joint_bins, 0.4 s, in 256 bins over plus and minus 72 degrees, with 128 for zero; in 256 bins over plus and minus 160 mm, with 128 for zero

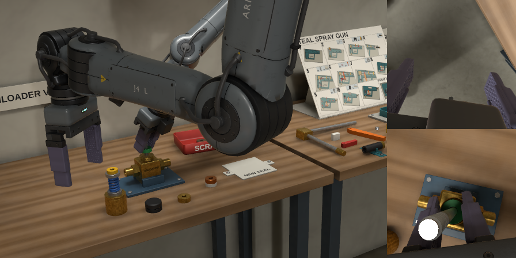R joints 41 45 -87 81 -19 -46 -63, 511 -309 959, 48 -17 -86, -34 -94 -1, 28. L joints 6 -3 -20 95 -4 -102 24, 441 90 1072, 0 0 -100, 0 -100 0, 94. Torso joints 728. Base. Camera -50 794 1421, 34 -88 -33, -94 -34 -5

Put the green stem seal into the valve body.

127 126 126 124 131 130 127 0 128 128 128 128 128 128 128 255 128 128 128 128
